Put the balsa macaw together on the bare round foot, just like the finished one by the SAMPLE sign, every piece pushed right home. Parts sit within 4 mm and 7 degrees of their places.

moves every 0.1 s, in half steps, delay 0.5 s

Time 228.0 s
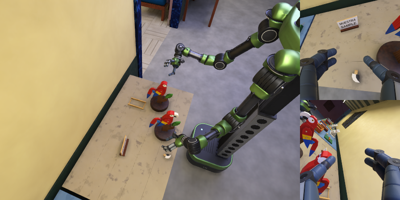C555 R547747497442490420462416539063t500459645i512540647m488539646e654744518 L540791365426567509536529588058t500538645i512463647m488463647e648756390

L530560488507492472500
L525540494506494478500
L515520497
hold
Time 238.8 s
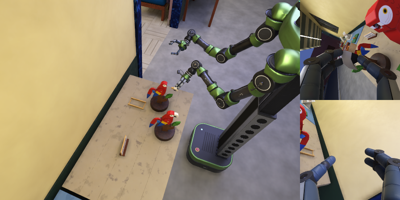C555 R559747562413489452482416551063t500459645i512540647m488539646e665744536 L563764466436511424479593531029t500524645i512477646m488480646e644751427

L465502500496500500500
L466500494
L475498492500500500500
L487498495
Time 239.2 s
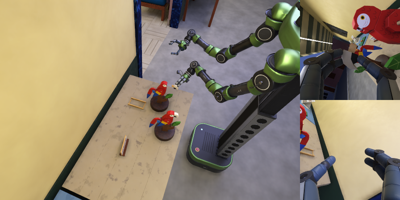C555 R559748562413489452482416551063t500459645i512540647m488539646e665744536 L565770475436493423474596513029t500524645i512477646m488480646e642746437

hold
hold
hold
hold
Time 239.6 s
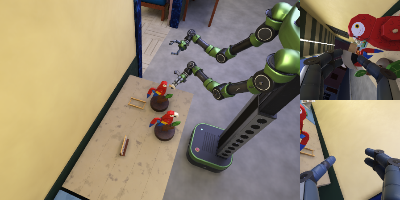C555 R559748562413489451481416551063t500459645i512540647m488539646e665744536 L559770476436490424473596509029t500524645i512477646m488480646e639744441

hold
R501498494 L500498496
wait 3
L497498498
L491498499498498499500
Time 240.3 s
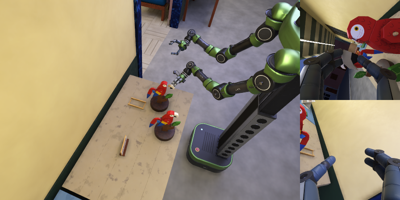C555 R560748562413489451482416551063t500459645i512540647m488539646e665744536 L558770476436490424473596510029t500524645i512477646m488480646e638743441

L489498498
L491498499
L494498499498500499500
L496498500
L496498500
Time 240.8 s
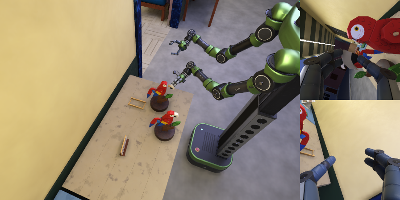C555 R560748561413489451482416551063t500459645i512540647m488539646e666744536 L558770476436490424473596510029t500524645i512477646m488480646e638743441

L493498500
L493498500
L493498500
hold
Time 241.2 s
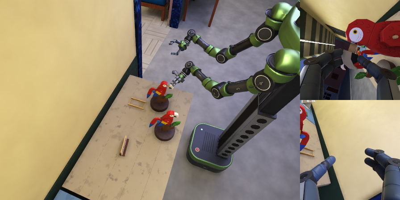C555 R559748561413489451481416551063t500459645i512540647m488539646e666744536 L556770476437490423474596509029t500524645i512477646m488480646e637742443

hold
hold
hold
L497498498
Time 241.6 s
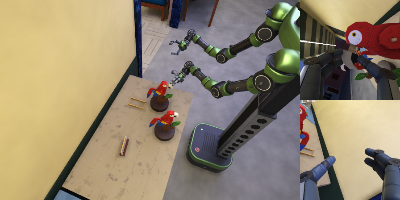C555 R560748561413489451482416551063t500459645i512540647m488539646e666744536 L555770477437489423474596508029t500524645i512477646m488480646e636741444

L491498499
L487498502
L487498502
L488500500
L491498499
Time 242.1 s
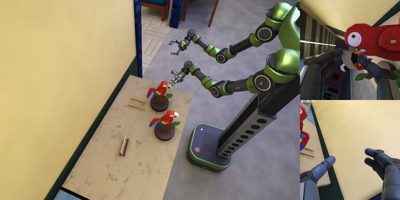C555 R560748561413489451482416551063t500459645i512540647m488539646e666744536 L554770477437489423474596508029t500524645i512477646m488480646e635741444

L494498499
L497498498
hold
hold
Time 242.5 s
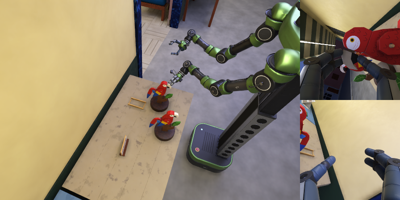C555 R560748561413489451482416551063t500459645i512540647m488539646e666744536 L552770478436489424474596508029t500524645i512477646m488480646e634740445

hold
Lt500497499i500503499m500503499
Lt500499500i500501500m500501500
Lt500502500i500498500m500499500
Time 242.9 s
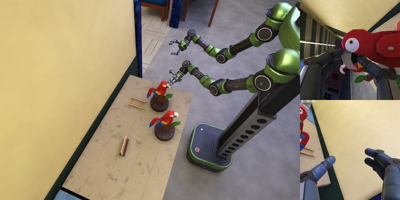C555 R560748561413489451482416551063t500459645i512540647m488539646e666744535 L550770478437489423474596508029t500524645i512477646m488480646e633739446

Lt500503500i500497500m500497500
Lt500504500i500496500m500496500
Lt500506500i500494500m500492500
Li500496500
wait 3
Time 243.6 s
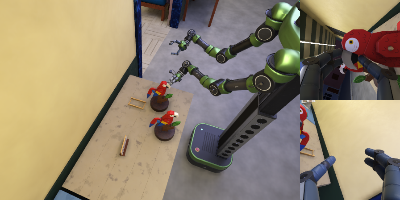C555 R560748561413489451482416551063t500459645i512540647m488539646e666744536 L550770478436489424474596508034t500526646i512474647m488477647e633739446

L503498499
L507500504
L517502515
L529504529
L536504537
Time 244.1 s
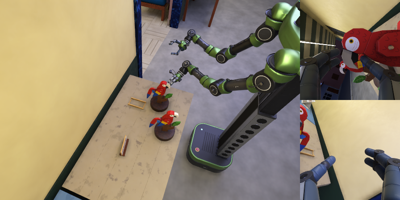C555 R560748561413489451482416551063t500459645i512540647m488539646e666744536 L550770478436489424474596508044t500531646i512470647m488470647e633739446

L535502539
L528502528
L517500515
hold
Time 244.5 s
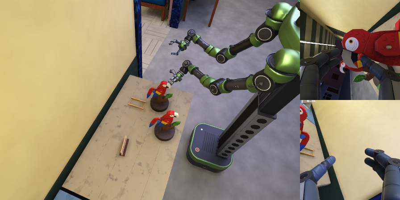C555 R559748561413489451482416551063t500459645i512540647m488539646e666744536 L551770479436489424474596508045t500532646i512470647m488470647e633738447

hold
hold
hold
L507496504t500508500i500492500m500491500
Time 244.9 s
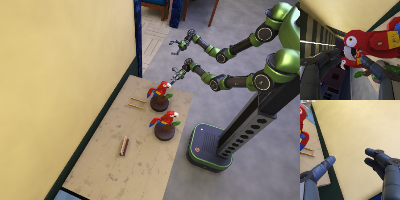C555 R560748561413489452482416551063t500459645i512540647m488539646e666744536 L557771487436489424474596508045t500532646i512470647m488470647e634734453

L515494514t500516500i500483500m500483500
L527488530t500523500i500476500m500476500
L540484542t500520500i500479500m500480500
L549482554
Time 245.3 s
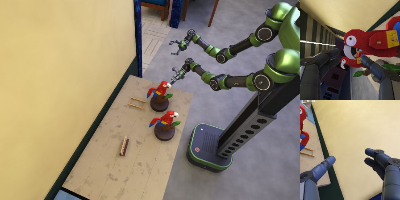C555 R559748561413489451481416551063t500459645i512540647m488539646e666744535 L557771487436489424474596508045t500532646i512470647m488470647e634734454

L554480557
L550480553
L542482543
L529486529
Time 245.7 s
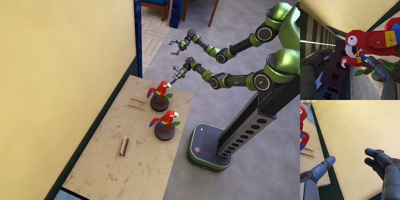C555 R559748561413489451482416551063t500459645i512540647m488539646e666744535 L560770490436489424474596508083t500551646i512451647m488451647e634732456

L520490517
hold
hold
hold
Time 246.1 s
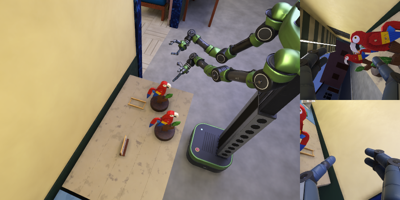C555 R560748561413489452482416551063t500459645i512540647m488539646e666744535 L568767501436489424474596508099t500559646i512442647m488443647e636724465

hold
hold
L499496497505500503500t500497500i500503500m500503500
L493496500510502506500t500489500i500511500m500511500
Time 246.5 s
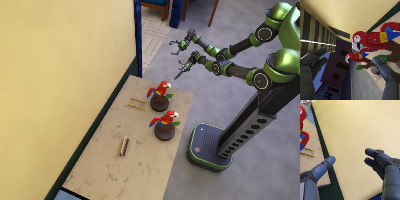C555 R559748561413489451482416551063t500459645i512540647m488539646e666744535 L571766504436489424474596508099t500559646i512442647m488443647e636716472

L483492506518506508500m500511500
L472490509525508512500t500489500i500511500m500511500
L467482509530510515500t500489500i500511500m500511500
L464474507534510518500t500489500i500511500m500511500
L462464506535512520500t500489500i500511500m500512500
L459452504535514523500t500488500i500512500m500512500
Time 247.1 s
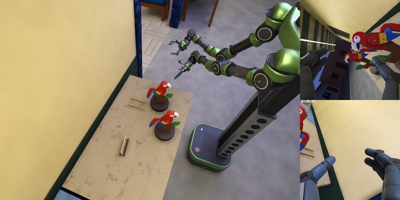C555 R560748561413489451482416551063t500459645i512540647m488539646e666744535 L571766505436490423473596510092t500555646i512446647m488446647e636716472

L454438503534516525500t500488500i500512500m500512500
L451424501530516527500t500487500i500513500m500513500
L449412500528516531500t500487500i500513500m500513500
L448404497527516532500t500494500m500508500
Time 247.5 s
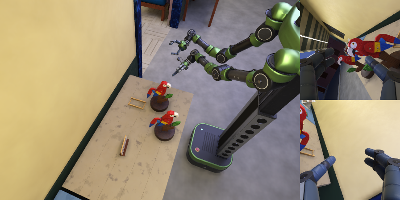C555 R559748561413489451481416551063t500459645i512540647m488539646e666744535 L565764507433498426466590527064t500541646i512460647m488460647e637724465

L447394495525516533500t500495499i500504499m500504499
L448386493524514535500t500496499i500504499m500504499
L453382489518514536500t500496499
L456378484517512538500t500494498i500505499m500505499
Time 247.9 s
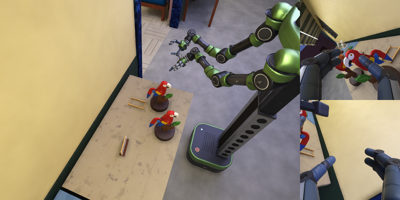C555 R560748561413489451482416551063t500459645i512540647m488539646e666744535 L558757508428503431459579546039t500528646i512472647m488473647e637732458

L460376481514512539500t500499500i500501500m500501500
L462376478513512538500t500496499i500503499m500503499
L465380473506512538500t500502501i500499501m500499501
L467386469500510539500t500498500i500502500m500502500
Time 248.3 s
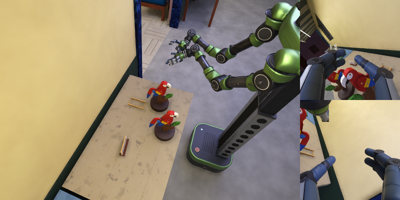C555 R559748561413489451482416551063t500459645i512540647m488539646e666744536 L548738509421499438450559563018t500518645i512483646m488483646e636735453

L471394467495510541500t500502501i500500501m500499501
L473404468489510542500
L475412467485510542500
L479420469479508539500
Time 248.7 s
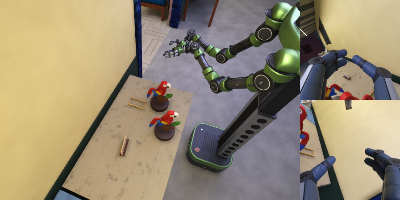C555 R560748561413489451482416551063t500459645i512540647m488539646e666744536 L540716506419487444444541572010t500514645i512486646m488487646e634737450

L483424469478508538500
L487428474475506539500
L491432476473506538500
L493436480472506537500
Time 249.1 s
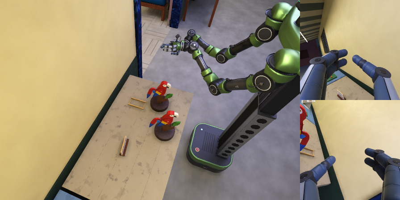C555 R560748561413489451482416551063t500459645i512540647m488539646e666744535 L535699502420470448440530575010t500514645i512486647m488487646e632738446

L496442484471504534500
L498448487467504532500
L499454490466504531500
L500460493464504530500
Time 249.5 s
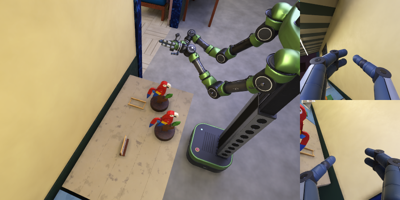C555 R559748561413489451481416551063t500459645i512540647m488539646e666744535 L531683497428444458438524575012t500515645i512486647m488486647e630740441

L499468497464502530500
L498474499463502527500
L496480500463502524500
L496486502462502522500
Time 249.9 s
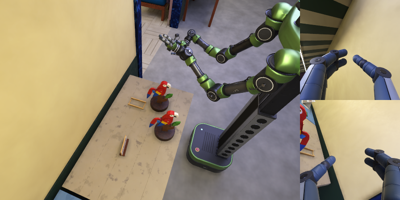C555 R559748561413489451482416551063t500459645i512540647m488539646e666744536 L530673495441424472435524572012t500515645i512486647m488486647e627742437

L497492501473500514500
L500496500486500508500
hold
hold
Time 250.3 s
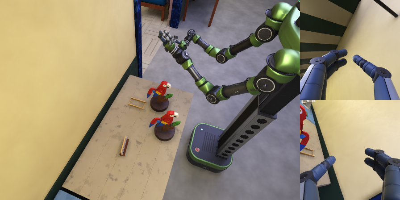C555 R560748561413489451482416551063t500459645i512540647m488539646e666744536 L530667496455411490432527568012t500515645i512486647m488486647e625743433

hold
L498498499485500505500
L494502503472500512500
L488508505461500514500
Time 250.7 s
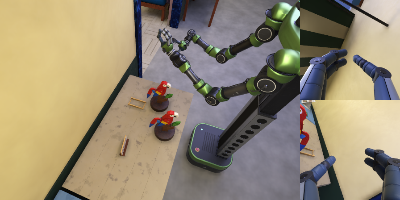C555 R559748561413489451481416551063t500459645i512540647m488539646e666744536 L529665497464407506429532563012t500515645i512486647m488486647e623743430

L483516506459500515500
L480522507457500514500
L478528506455500513500
L476534505454500510500
